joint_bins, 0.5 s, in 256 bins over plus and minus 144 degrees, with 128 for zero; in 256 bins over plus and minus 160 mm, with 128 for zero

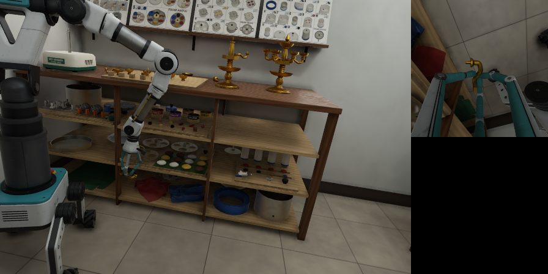R joints 11 70 -84 100 13 -23 -33, 196 -386 329, 3 13 -99, -34 93 11, 6, tips 0 -16 199, 4 4 199, -5 4 198. Torso joints 215. Base. Camera -1095 -475 1016, 92 -23 -33, -21 -97 10

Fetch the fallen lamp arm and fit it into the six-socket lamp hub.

129 128 126 128 131 127 126 0 128 128 128 129 128 129 128 128 128 163 128 128 128
